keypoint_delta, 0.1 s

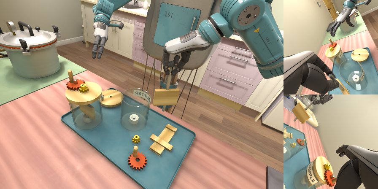R -151 275 600, -14 95 -29, 12 -27 -96, 96, tips 16 -36 106, 21 130 107, 4 130 108. L 116 217 418, 0 99 15, 100 0 -2, 0, tips 15 -37 124, 16 -57 125, 7 -45 63. Base. Camera 532, 6 60 80, 99 -11 0

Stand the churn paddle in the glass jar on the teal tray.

R500500500500500500500500500t500500500i500501500m500499501 L467483518508500493509500503t501489496i501511496m500500500
